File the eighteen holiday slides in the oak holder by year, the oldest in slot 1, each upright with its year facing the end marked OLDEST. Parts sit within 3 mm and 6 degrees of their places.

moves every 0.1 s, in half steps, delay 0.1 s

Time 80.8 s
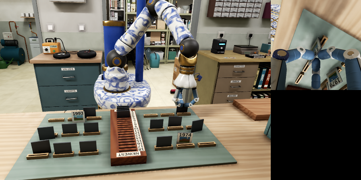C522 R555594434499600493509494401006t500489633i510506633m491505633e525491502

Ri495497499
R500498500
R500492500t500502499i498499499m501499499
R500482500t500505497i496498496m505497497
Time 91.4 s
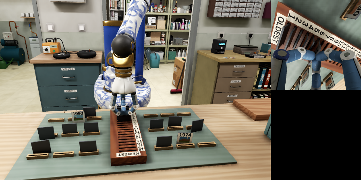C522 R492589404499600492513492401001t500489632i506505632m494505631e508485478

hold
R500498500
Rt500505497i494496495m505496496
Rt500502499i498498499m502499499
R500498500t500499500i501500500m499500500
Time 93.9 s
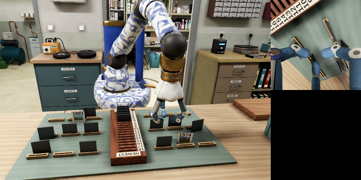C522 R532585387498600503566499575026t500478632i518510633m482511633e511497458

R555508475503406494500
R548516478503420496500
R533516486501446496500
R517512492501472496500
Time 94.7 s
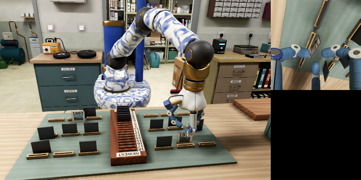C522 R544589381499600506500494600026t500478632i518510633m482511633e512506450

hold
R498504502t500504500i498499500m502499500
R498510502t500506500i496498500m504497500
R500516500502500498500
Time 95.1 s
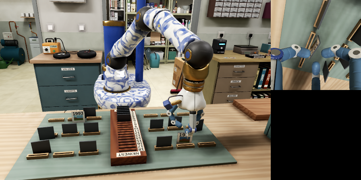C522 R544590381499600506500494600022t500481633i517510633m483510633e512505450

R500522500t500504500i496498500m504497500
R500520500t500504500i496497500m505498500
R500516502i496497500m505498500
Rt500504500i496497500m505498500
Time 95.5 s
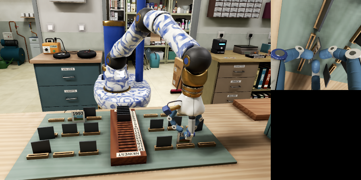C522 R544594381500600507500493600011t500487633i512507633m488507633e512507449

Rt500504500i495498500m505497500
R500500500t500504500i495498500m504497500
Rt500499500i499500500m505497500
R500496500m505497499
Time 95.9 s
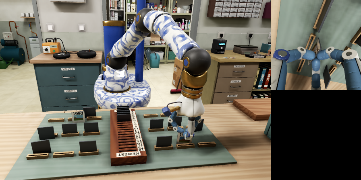C522 R544594382500600507500493600005t500489633i509506634m492505634e512507449

R500492500t500503498i496497497m504497497
R500482500t500507496i493495494m506496494
R498470500500502500500t500509495i490494493m507495492
R490446503500514500500i492495494
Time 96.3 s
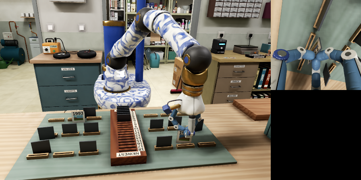C522 R544591382500600507501493600002t500489632i507505632m494504633e512506449

R479424507500532502500
R462422515500562502500i492495494e488462534
R446436521502588504500
R436464524502604504500
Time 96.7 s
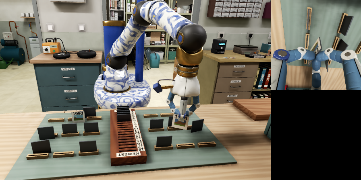C522 R537576384502600506542494591001t500490632i506505632m494505632e509498456

R432488523504610503500m508494493
R433498525504612503500
R433500525506612503500e490474532
R433500527506614501500e490476532
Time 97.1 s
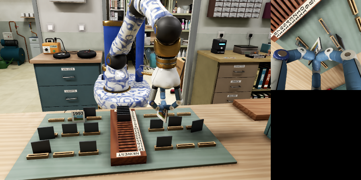C522 R522574389505600506595493531001t500490632i506505632m494505632e505491463

R433500525506614499500e488478530
R431500527506612499500e484480530
R433500525506612499500e484480530
R433506527506612499500e486480530
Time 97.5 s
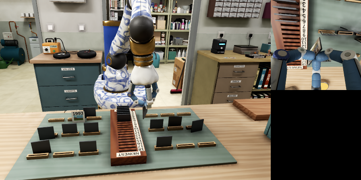C522 R508574394510599503587493451001t500490632i506505632m494505632e501486470

R433514527506612497500e487482528
R438530524504604498500e493488521
R446542521502592498500e499496512
R462538515502564498500
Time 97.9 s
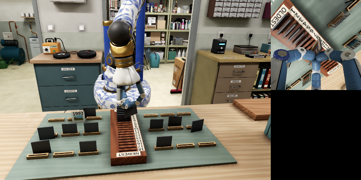C522 R495580399513599497528493404001t500490632i506505632m494505632e499484474

R479524509500536500500
R492512503500514500500
hold
hold
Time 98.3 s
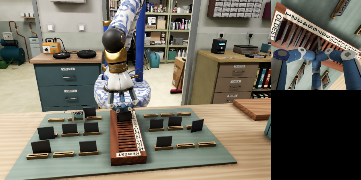C522 R492584400513599495512493401001t500490632i506505632m494505632e500484474

hold
R498506500501498506500
R496512500501498512500
R494518499
R492522501500498504500
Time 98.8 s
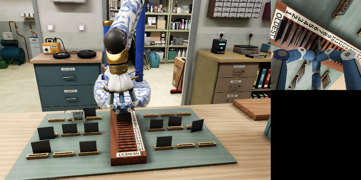C522 R491585400508600495514494401001t500490632i506505632m494505632e502485473

R498518500499500508500
R506512501498500514500
R510508503498500516500
R508504501498500514500
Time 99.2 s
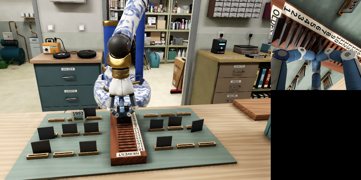C522 R491589400501600495515495401001t500490632i506505632m494505632e506486473

R506500499499500510500
R502500500
hold
hold
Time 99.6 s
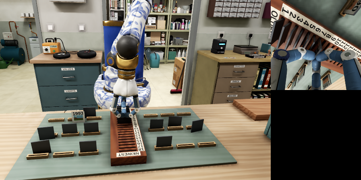C522 R492589400495600494515495401001t500490632i506505632m494505632e508487474

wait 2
R500498500t500504498i496497497m504497497
Rt500499500i499500500m501500500
R500496500i501500500m499500500
R498496500t500498500i501501500m499501500
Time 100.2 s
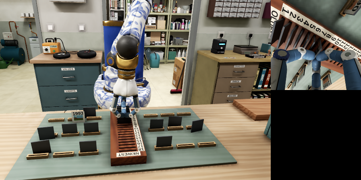C522 R492589400495600494515495401003t500488633i507505632m493505633e508487474

R498494500t500498499i502501499m498501499
R498494500t500497499i502501499m497502499
R490490497500500498500t500491500i508504500m491505500
R475486493i510505501m490505500
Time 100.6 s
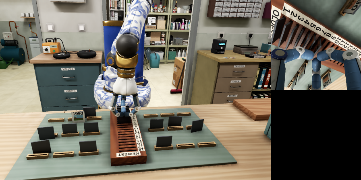C522 R491587400495600494515495401011t500484632i510507631m490507632e507486474

R439486483500500496500
R408492473500502496500t500498500i505502501e471506461
R389502467500502496500e469514445
R395512469500502496500e467518442
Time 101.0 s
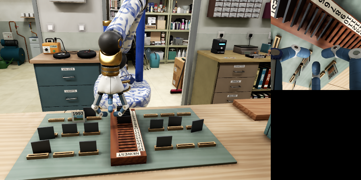C522 R474586395498600494514495401026t500478632i518511633m482511632e501487467

R425514479500500496500e472516455
R458514489
R483508496498500500500
hold
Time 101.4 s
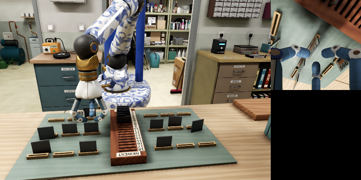C522 R463589392500600494514494401026t500478632i518511633m482511632e497490460

hold
hold
hold
hold
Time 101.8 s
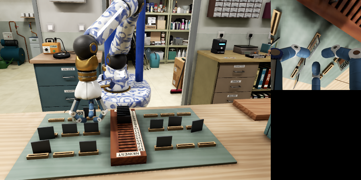C522 R463589392500600494514494401026t500478632i518511633m482511632e497490460

hold
hold
R500504500t500502500i499499500m501499500
R500508502t500506500i496497500m504497500
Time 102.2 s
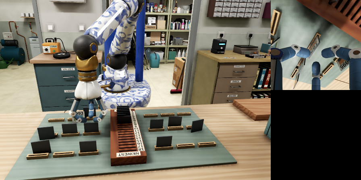C522 R463589392500600494514494401026t500479632i518511633m482511632e497490460

R500516502
R500522500i496497500m504497500
R500522500t500504500i495498500m504497500
R500516500i495498500m504498500
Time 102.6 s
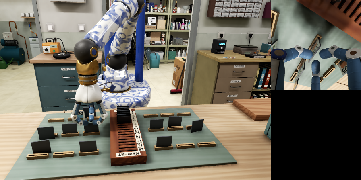C522 R463593392500600494514494401015t500485633i513507633m486508633e497491459

Rt500504500i495498500m504498500
Rt500504500i496497500m504498500
Rt500504500i496497500m504498500
Rt500499500i495497500m504497500
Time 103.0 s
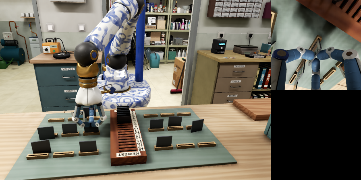C522 R463594392500600494514494401006t500489633i509505633m490506633e497491458

R500496500t500499500i500500499m505497500
R500494500m505497499
R500490500t500503499i497498498m502499498
R500486500t500506497i493496496m504498496
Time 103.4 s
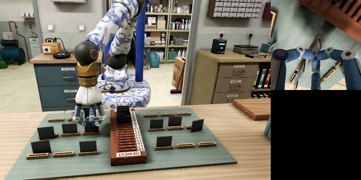C522 R463593392500600494514494401004t500487633i508505633m493504634e497491459

R500484500t500508495i490494493m507496493
R500478500i491494493m508495493
R502458500t500507495
R506436501i491494493m509495493
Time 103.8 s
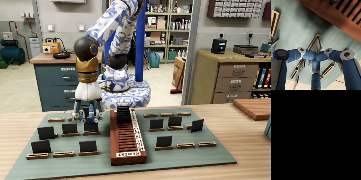C522 R464587392500600494514494401001t500489632i506504632m493504632e496489461

R525430505501500496500
R549440508503500494500e504482536
R578472512503500490500e514488533
R599504516502500488500e517492526
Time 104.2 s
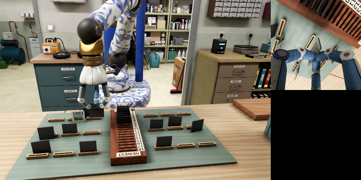C522 R474576393504600494513494401001t500489632i505504632m493504632e497485469

R596528514502500488500e518498516
R584540512501500490500e519504506
R556534509501500492500e514504500
R529518504
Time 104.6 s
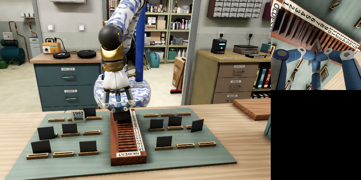C522 R491583396511599496513494401001t500489632i505504632m493504632e501485471

R510508503
hold
hold
hold
hold
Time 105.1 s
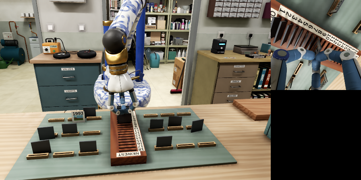C522 R492584397512599496513494401001t500489632i505504632m493504632e501485471

R498504500500500498500
R496512499
R494518499500498498500
R494520499
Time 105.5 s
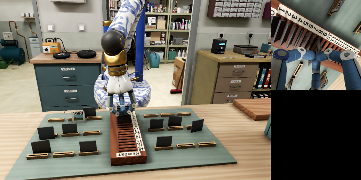C522 R492586396513599496513494401001t500489632i505504632m493504632e501486470

R498518500499500506500
R506512501498502514500
R510506503498500516500
R508504501498500514500
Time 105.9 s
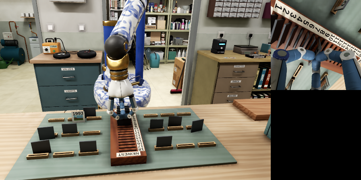C522 R492589397506600494514494401001t500489632i505504632m494504632e504487470

R504502500499500510500
hold
R500500500
hold
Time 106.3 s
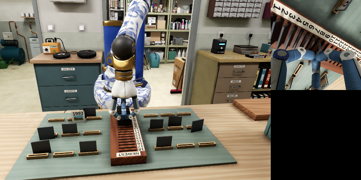C522 R493589397501600494514494401001t500489632i505504632m494504632e506487471

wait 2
R500498500t500503498i495497497m504497497
Rt500500499i499500500m501500500
R500496500t500499500i501500500m499500500
R500496500t500498500i502501500m499501500
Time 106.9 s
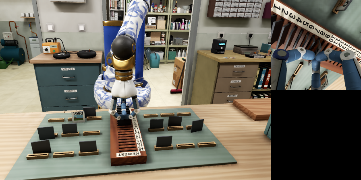C522 R493589397501600494514494401003t500488633i506505633m493505633e506487471

R500494500t500498499i502501499m498501499
R502494500t500497499i502501499m498502499
R508492503t500492500i509505500m492505500
R519490506500502500500t500492500i510505500m490505500
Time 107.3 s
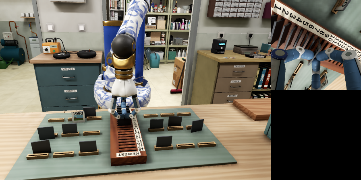C522 R493588397501600494514494401008t500485632i508506632m491506632e506487472

R548488510500506500500t500495501i509504501
R576488513500510500500e530504527
R601494518500512500500e540508529
R613498520500512500500e544512529
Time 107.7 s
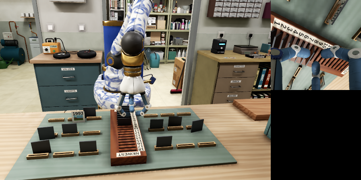C522 R505585399501600494509494401025t500479633i517510632m482510632e511487477

R616500522500512500500e546516527
R615502520500512500500
R607508519500512500500
R591516517500510500500
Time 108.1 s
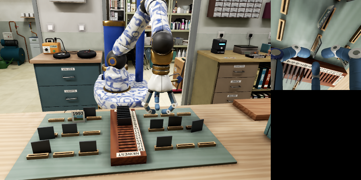C522 R530586404499600493500493400026t500479633i518510633m481511632e521491482

R560516511500506498500
R531512506
R510506503
R504502501500500500500
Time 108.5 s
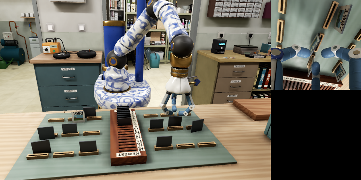C522 R541589406499600493496493400026t500479633i518510633m481511632e525494483

R500500500
hold
hold
hold
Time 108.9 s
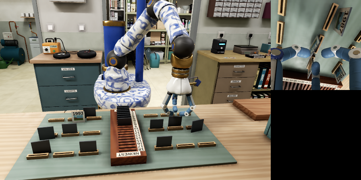C522 R541589406499600493496493400026t500479633i518510633m481511632e525494483

R500504500t500506499i496497500m504498500
R500508500
R500516500t500505500i496498500m504498500
R500520500t500504500i495498500m504498500
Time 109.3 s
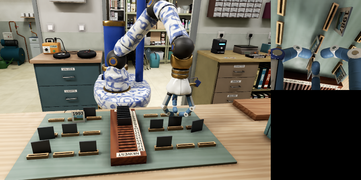C522 R541590406499600493496493400018t500484632i515508633m484509632e525494483

R500520500i496498500m504498500
R500514498t500504500i496497500m504498500
R500508500t500504500i496497500m504498500
R500502500t500504500i496497500m504497500
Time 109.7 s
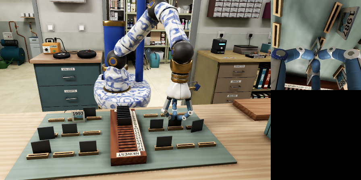C522 R541594406499600494496494400009t500488632i511506633m488507632e526496482

Rt500499500i499500500m504497500
Rm504497500
R500496500m505497499
R500490500i499499499m501500499
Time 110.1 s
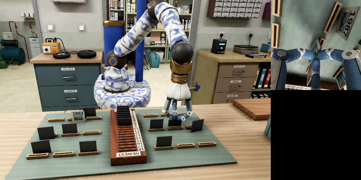C522 R541594406499600494496494400006t500487633i509506633m492505633e526495482

R500482500t500504498i496497497m503498497e501498506
R496470499t500507497i492495495m506497495
R481446496500498498500t500508495i491495493m508495493
R461424491502496498500t500506496
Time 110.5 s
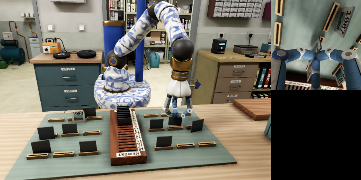C522 R541589406499600493496493400002t500489632i507505632m493504632e524493483

R425424481501492496500t500506496i493495495m508494494
R396442473501488492500m507494494e436466488
R375468469501488490500e439474477
R371490468501488492500e445484466
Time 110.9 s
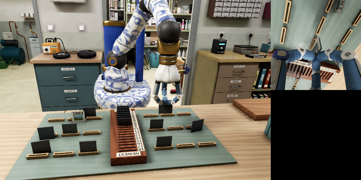C522 R523575401505600494502494400002t500489632i506505632m494505632e511486481

R373502467499486492500e453492460
R381512470499488494500
R411528479500492496500
R446542485500494498500
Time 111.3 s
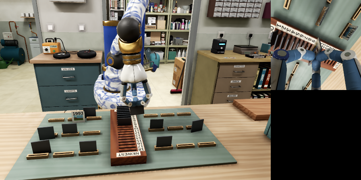C522 R498576394511599495511494401002t500489632i506505632m494505632e503486472

R475540493
R492526497
R500512500500500500500
R500502500
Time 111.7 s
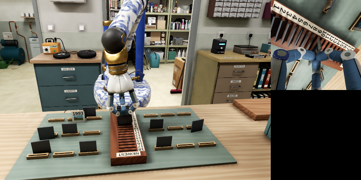C522 R493583393512599496513494401002t500489632i506505632m494505632e503487468

Ri494494495m506493494
hold
R500502500
R500506500500500502500
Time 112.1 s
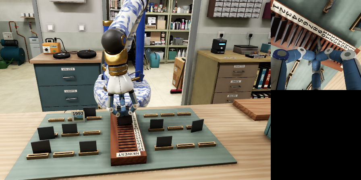C522 R493583393512599496513494401002t500489632i506504632m493504632e503487468

R498512502500498504500
R494518503
R492522501500500502500
R498518500499500508500
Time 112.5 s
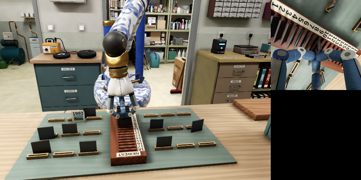C522 R492587393510599496513495401002t500489632i506504632m493504632e503488467

R508512501498500514500i493495494m506493495
R510506501498500516500
R508504501498500514500
hold
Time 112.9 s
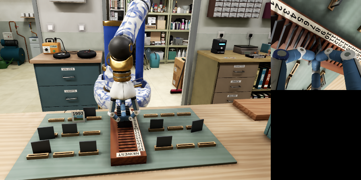C522 R493589393501600495514495401002t500489632i506504631m493504632e508490468

hold
R500500500500500502500
hold
hold
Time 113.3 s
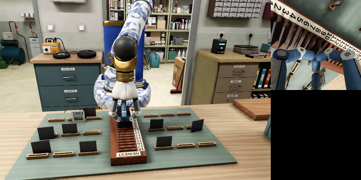C522 R493589393498600494514494401002t500489632i506504631m493504632e509490469

R500498500t500505497i494496496m504494496
R500496500t500502499i498499499m502498499
R500496500t500499500i501500500m499500500
R500496500t500498500i501501500m499501500
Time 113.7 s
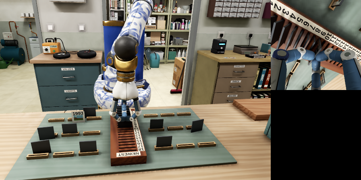C522 R493589393498600494514494401002t500489632i507505632m493504633e509490469

R500496500i502501499m498501499
R500494500t500498499i502501499m498501499
R502490498t500494500i506503500m493504500
R507486495t500490500i510505501m490505500
